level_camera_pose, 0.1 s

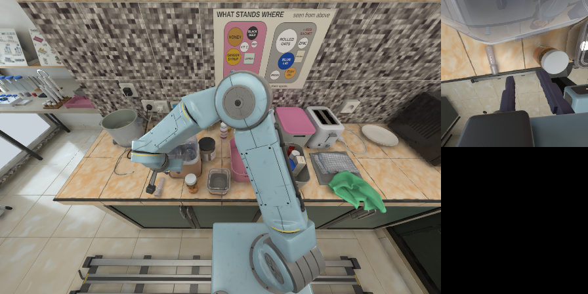R -220 530 328, 0 97 23, 100 -1 4, 37. Base. Head 0 49. Camera 1558, 0 75 66, 100 0 0
R445632332500597523600499504037 B500500500 E500500

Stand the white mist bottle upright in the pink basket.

R434643329500597526600500499037
